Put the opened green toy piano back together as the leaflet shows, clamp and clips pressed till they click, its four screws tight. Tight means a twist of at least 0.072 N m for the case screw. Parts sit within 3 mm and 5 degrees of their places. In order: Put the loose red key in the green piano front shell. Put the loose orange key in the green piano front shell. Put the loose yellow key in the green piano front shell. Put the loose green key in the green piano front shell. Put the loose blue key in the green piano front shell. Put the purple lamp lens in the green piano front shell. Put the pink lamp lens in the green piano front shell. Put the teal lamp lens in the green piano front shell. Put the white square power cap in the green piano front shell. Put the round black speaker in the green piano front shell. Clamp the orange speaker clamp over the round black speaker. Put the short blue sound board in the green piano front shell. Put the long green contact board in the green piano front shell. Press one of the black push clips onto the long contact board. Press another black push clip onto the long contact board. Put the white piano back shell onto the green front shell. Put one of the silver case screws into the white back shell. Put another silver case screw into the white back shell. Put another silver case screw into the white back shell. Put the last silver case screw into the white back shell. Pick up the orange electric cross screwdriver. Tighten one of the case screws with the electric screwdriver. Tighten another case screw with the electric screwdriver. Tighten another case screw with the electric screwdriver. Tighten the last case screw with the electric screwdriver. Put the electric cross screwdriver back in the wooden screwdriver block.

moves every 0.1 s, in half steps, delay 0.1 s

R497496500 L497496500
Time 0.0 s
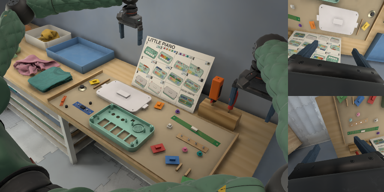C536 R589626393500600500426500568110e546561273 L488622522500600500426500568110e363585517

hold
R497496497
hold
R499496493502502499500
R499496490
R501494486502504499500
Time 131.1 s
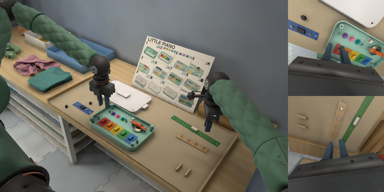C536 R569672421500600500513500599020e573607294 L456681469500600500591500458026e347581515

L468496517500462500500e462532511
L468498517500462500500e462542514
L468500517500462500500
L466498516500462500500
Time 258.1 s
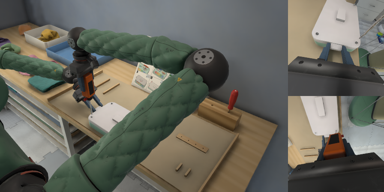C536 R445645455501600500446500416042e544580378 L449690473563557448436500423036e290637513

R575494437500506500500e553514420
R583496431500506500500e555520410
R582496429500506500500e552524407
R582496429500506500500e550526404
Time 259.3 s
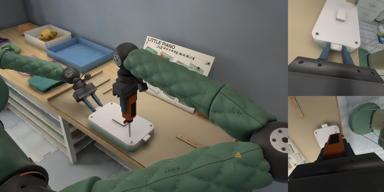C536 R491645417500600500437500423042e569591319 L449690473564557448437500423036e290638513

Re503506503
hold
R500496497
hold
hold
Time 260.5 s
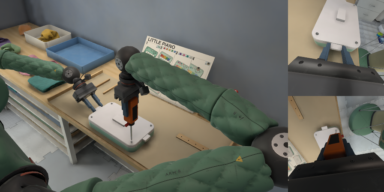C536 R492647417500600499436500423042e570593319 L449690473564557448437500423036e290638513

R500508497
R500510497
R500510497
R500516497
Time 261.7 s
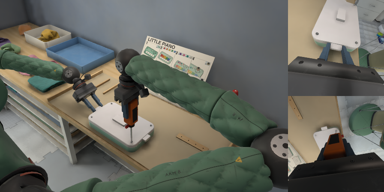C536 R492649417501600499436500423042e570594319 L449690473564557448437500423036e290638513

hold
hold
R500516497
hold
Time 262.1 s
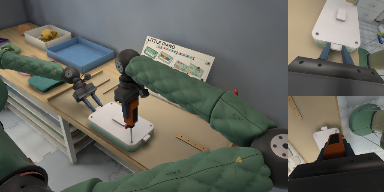C536 R492650417501600499436500423042e570595319 L449690473564557448437500423036e290638513

hold
hold
R500516497
hold
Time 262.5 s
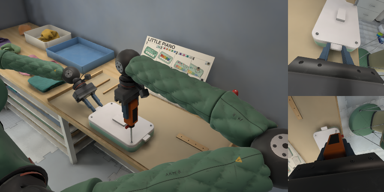C536 R492650417501600499436500423042e570595319 L449690473564557448437500423036e290638513

hold
hold
R499516496
hold
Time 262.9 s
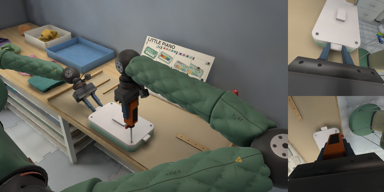C536 R492650417501600499436499423042e570595319 L449690473564557448437500423036e290638513

hold
R502516496501500502500
hold
hold
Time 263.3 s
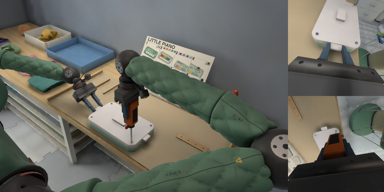C536 R492650416500600499436500423042e570595319 L449690473564557448437500423036e290638513

hold
hold
hold
hold
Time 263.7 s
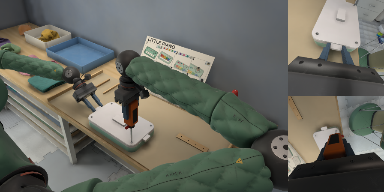C536 R492650416500600499436500423042e570595319 L449690473564557448437500423036e290638513

hold
hold
hold
hold
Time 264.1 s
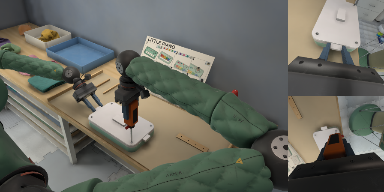C536 R492650416500600499438500422042e570595319 L449690473563557448437500423036e290638513

hold
hold
R500506497500502500500e500500506
R500500497500498500500
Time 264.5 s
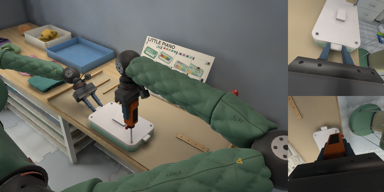C536 R492650416500600499437500422042e570595319 L449690473563557448437500423036e290638513

R500496497500494500500
R500494497502490499500
R499492496502486499500
R497488497502486499500
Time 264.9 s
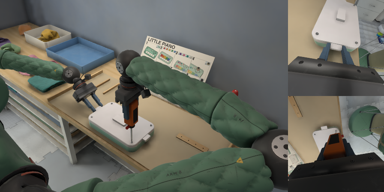C536 R492650417501600499442500419042e570595319 L449690473564557448437500423036e290637513

R499478498500492500500
R502464499
R511450504e494486500
R526446512e495486497
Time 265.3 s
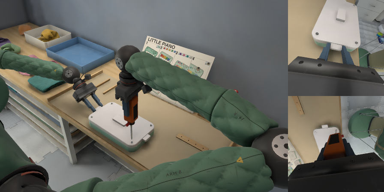C536 R492645417501600499446500416042e570594319 L449690473564557448437500423036e290637513

R552458526500502500500e500498497
R574478539500504500500e504512502 L500496497500500500520
R587492549e507520508
R590498552502504499500e508522512
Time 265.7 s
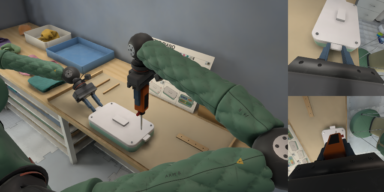C536 R504638424500600499445499417042e569592317 L449690473564557448437500423036e290637513

R590498552502504499500e506518516
R591496551e504516520
R591496551502502499500e504516526
R590498552502504499500e504516529 L499498498
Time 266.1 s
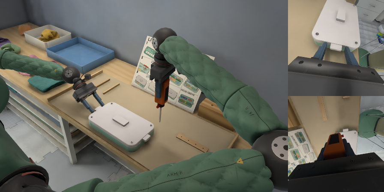C536 R524638435500600499443500418042e570596319 L449690473564557448437500423056e290638513

R593498552502504499500e502514533 L491492505
R591496551500504500500e500512537 L482482513
R591494551500504500500e498510541 L472470519
R590496552502504499500e497508545 L466464524
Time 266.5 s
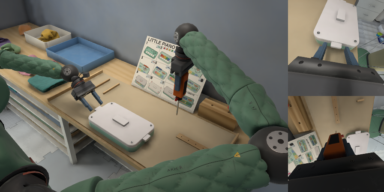C536 R544638447500600499441499420042e571598324 L446687476564557448437500422056e287637511

R593498552e496512551 L460450530
R588496550502502499500e496514554 L460438530
R591496551502504499500e493510559 L461434531
R593496552502504499500e490508564 L465436527
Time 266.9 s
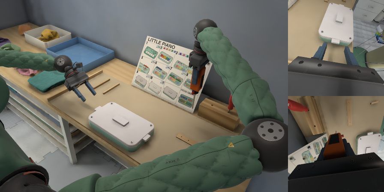C536 R563638459500600499439499421042e570600332 L438677482564557448437500422056e278637505

R591496553502504499500e488510571 L475450517
R588498550e486512573 L485470507
R576502542502502499500e485512568 L494486502
R561510534502502499500e487516561 L499494498
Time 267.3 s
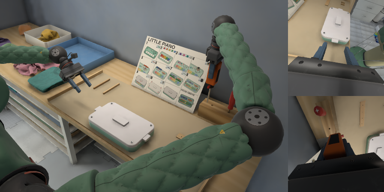C536 R583639470500600499437499422042e568601344 L433668486564557448437500423056e272636502

R535516520e493516543
R515518505
R503510500
hold
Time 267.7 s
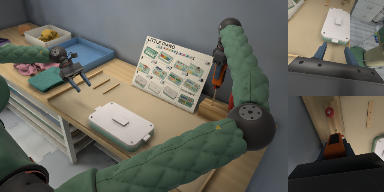C536 R590643474500600500436500423042e567603350 L433668486564557448437500423056e272636501

hold
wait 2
L500496497
hold
hold
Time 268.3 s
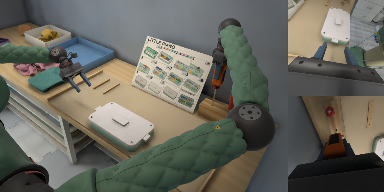C536 R589643474500600500436500423042e567603350 L433668486564557448437500423056e272636501

hold
R499506496
R500516494
R500522494
R500526497
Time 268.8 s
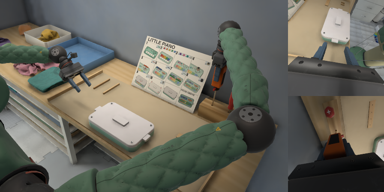C536 R589646474500600500436500423042e567604349 L433668486564557448437500423056e272636501

R500538497
R500550497e503528516
R502550496e502524514
R500540497
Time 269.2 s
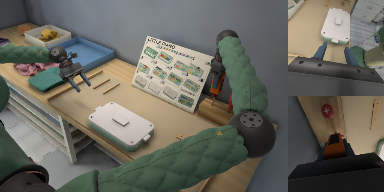C536 R589656474500600500436500423042e569608349 L433668486564557448437500423056e272636501

R499530496
R499520496
R500508497
hold
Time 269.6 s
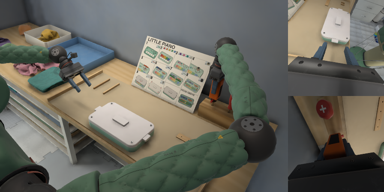C536 R589663474500600500437500423042e570612348 L433668486564557448437500423056e272636501

hold
R500498497499500498522
hold
hold
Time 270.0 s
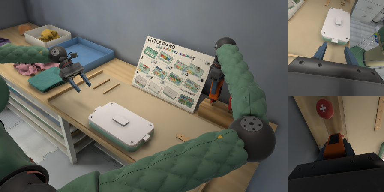C536 R589663474501600500437500423054e570612349 L433668486564557448437500423056e272636501

hold
R500496497
R500482497
R497462497
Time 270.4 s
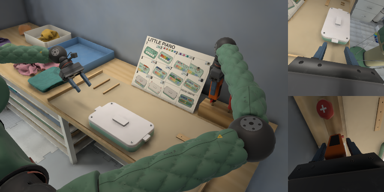C536 R590662474501600499436500423064e570612349 L433668486564557448437500423056e272636501

R497432497e489476518
R499410496e484464519
R498402494e484464519
R491418487e488472510
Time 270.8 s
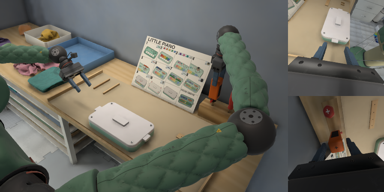C536 R589647474501600500436500423064e568606349 L433668486564557448437500423056e272636501

R476446466e500482484
R460474445e509494458
R451488431e514500446
R447496432e513502444
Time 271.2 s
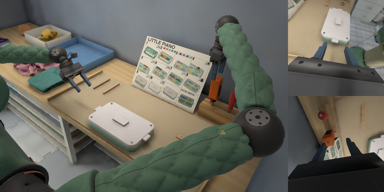C536 R583638466501600500437500423064e568600343 L433668486564557448437500423056e272636501

R457496447
R474498467
R488500486
hold
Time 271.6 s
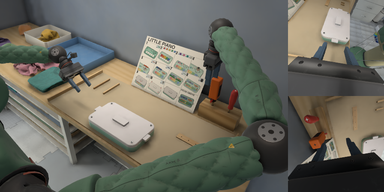C536 R575638457501600500437500423064e570600332 L433668486564557448437500423056e272636501

R500498497
hold
hold
hold
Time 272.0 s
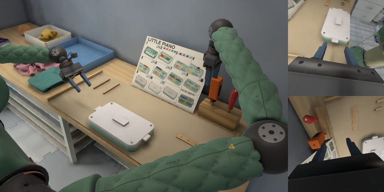C536 R575638457501600499436500423064e571600331 L433668486564557448437500423056e272636501

hold
hold
hold
hold
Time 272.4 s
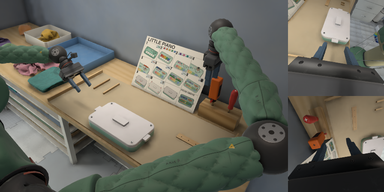C536 R575638457501600499436500423064e571600331 L433668486564557448437500423056e272636501

hold
hold
hold
hold
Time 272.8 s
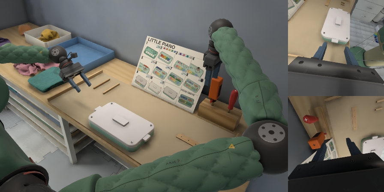C536 R575638457501600499437500423064e571600331 L433668486564557448437500423056e272636501

done
